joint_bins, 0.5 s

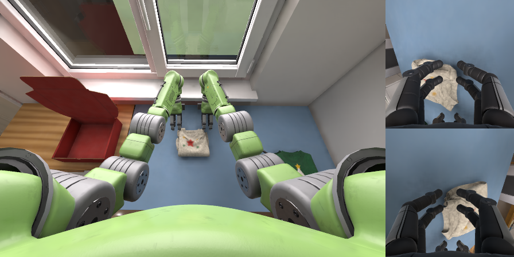R joints -13 30 37 17 120 156 -53, 485 -79 48, -54 0 -84, -84 0 54, 26, tips 18 -21 146, 18 21 147, -18 22 147, -18 -22 147. L joints -11 27 41 16 119 157 -55, 482 91 48, -54 0 -84, 84 0 -54, 26, tips 18 21 146, 18 -21 147, -18 -22 146, -18 22 146. Torso joints 683. Base. Head 0 62. Camera 99 0 751, 47 0 -88, 0 -100 0

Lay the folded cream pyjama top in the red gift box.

128 125 131 132 138 114 141 54 128 128 128 128 128 128 128 127 128 128 128 128 128 129 125 134 135 118 136 54 128 128 128 128 128 128 128 128 128 128 128 128 131 128 128 128 128 128
